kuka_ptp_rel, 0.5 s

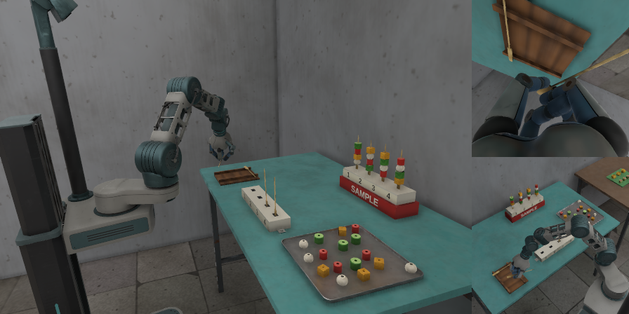R joints 29 -68 34 90 -16 30 -98, 570 320 116, 16 43 -89, -86 51 9, 7, tips 0 -14 158, -13 0 133, 0 12 157, 23 0 98. Torso joints 572. Base. Camera 51 -1087 574, 37 88 -29, 91 -40 -6

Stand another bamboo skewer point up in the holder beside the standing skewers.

PTP_REL {A1 2.81, A2 -5.29, A3 -9.95, A4 11.32, A5 10.98, A6 -4.59, A7 31.20}
GRIP(0.0)
